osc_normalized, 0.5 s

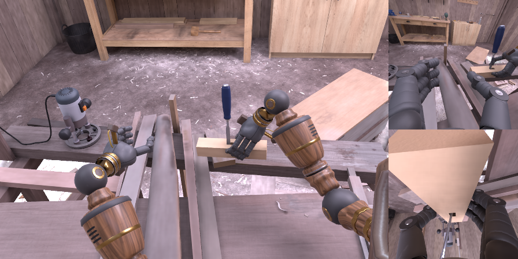R 720 -311 913, 37 37 -85, -68 74 2, 44, tips 0 -34 145, 23 27 146, 0 28 147, -23 28 147. L 818 -16 1063, 54 -80 -27, -83 -56 3, 55, tips 0 37 145, 23 -36 147, 0 -36 147, -23 -36 147. Camera 99 237 1711, 64 -40 -65, -58 -81 -8

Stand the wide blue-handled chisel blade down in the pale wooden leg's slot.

[-0.239, -0.489, -0.048, -0.010, 0.004, 0.078, 0.54, 0.000, 0.000, 0.000, 0.000, 0.000, 0.000, 0.000, 0.000, 0.000, 0.000, 0.000, 0.000, -0.014, -0.002, 0.005, 0.000, 0.000, 0.001, 0.12, 0.000, 0.000, 0.000, 0.000, 0.000, 0.000, 0.000, 0.000, 0.000, 0.000, 0.000, 0.000]
